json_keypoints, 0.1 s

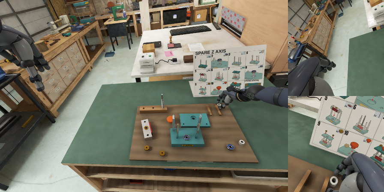R 542 -497 27, 21 31 -93, 83 -55 0, 20, tips 15 22 125, 15 71 125, 6 44 74, -10 40 66, -21 39 60. L 583 222 497, 0 0 -100, -100 0 0, 96, tips 15 12 123, 21 -106 124, 4 -106 125, -13 -107 122, -28 -104 102. Base. Camera 188 97 646, 72 -26 -64, -44 -89 -13
{"right": {"points": [517.7, -534.8, 138.5, 525.5, -486.1, 27.2, 559.2, -508.3, 27.2], "thumb": [15.4, 21.8, 124.6], "index": [14.9, 70.9, 125.1], "middle": [6.4, 43.5, 74.1], "ring": [-9.8, 40.0, 66.0], "little": [-21.0, 39.0, 59.8]}, "left": {"points": [583.5, 221.6, 617.1, 525.5, 221.6, 497.1, 641.5, 221.6, 497.1], "thumb": [15.1, 12.0, 123.1], "index": [21.1, -105.7, 124.2], "middle": [4.0, -106.2, 125.3], "ring": [-12.5, -106.9, 121.5], "little": [-28.1, -104.4, 102.2]}, "base": [0.0, 0.0, 0.000]}

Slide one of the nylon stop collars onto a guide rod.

{"right": {"points": [517.8, -535.1, 138.4, 527.7, -488.0, 27.1, 557.3, -507.5, 27.1], "thumb": [14.5, 27.8, 124.6], "index": [14.9, 66.9, 125.1], "middle": [6.6, 43.6, 73.3], "ring": [-9.9, 39.9, 65.3], "little": [-21.2, 39.0, 59.2]}, "left": {"points": [583.7, 221.5, 617.0, 525.6, 221.4, 497.0, 641.6, 221.4, 497.0]}, "base": [0.1, 0.0, 0.000]}
